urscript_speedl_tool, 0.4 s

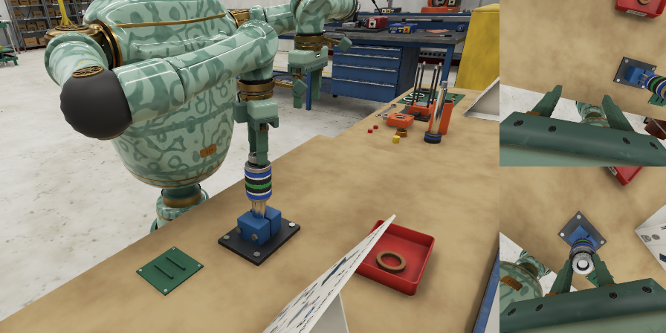R 6 297 635, 0 100 0, 31 0 -95, 37. L 134 244 838, 0 100 0, -63 0 -77, 75. Base. Camera 510, -2 46 89, 100 4 0

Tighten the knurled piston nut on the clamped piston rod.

speedl(in_tool([0.001, 0.001, 0.000, 0.00, -0.01, -0.16]), a=5) # right
rq_move(135) # right
speedl(in_tool([0.000, 0.000, 0.000, 0.00, 0.00, 0.00]), a=5) # left
rq_move(80) # left
set_base([0.000, 0.000, 0.000])
